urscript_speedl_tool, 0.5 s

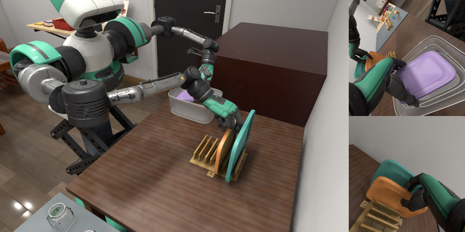R 185 472 586, 22 97 -13, 84 -26 -47, 22, tips 15 28 125, 24 65 125, 6 65 125, -10 40 66, -21 39 60. L 127 518 910, 13 99 -4, 50 -3 87, 96, tips 15 15 122, 21 -107 124, 4 -105 125, -12 -103 122, -28 -99 105. Base. Camera 1427, 0 58 81, 100 0 0

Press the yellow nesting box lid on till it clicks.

speedl(in_tool([0.000, 0.000, 0.000, 0.00, 0.00, 0.00]), a=5) # right
rq_move(197) # right
set_thumb([0.000, 0.000, 0.000]) # right
set_index([0.000, 0.000, 0.000]) # right
set_middle([0.000, 0.000, 0.000]) # right
set_ring([0.000, 0.000, 0.000]) # right
set_little([0.000, 0.000, 0.000]) # right
speedl(in_tool([0.001, 0.000, 0.003, 0.00, 0.00, 0.00]), a=5) # left
rq_move(0) # left
set_thumb([0.000, 0.024, -0.006]) # left
set_index([0.002, -0.019, -0.007]) # left
set_middle([0.000, -0.007, -0.001]) # left
set_ring([-0.001, -0.003, 0.000]) # left
set_little([0.002, 0.001, 0.002]) # left
set_base([0.000, 0.000, 0.000])
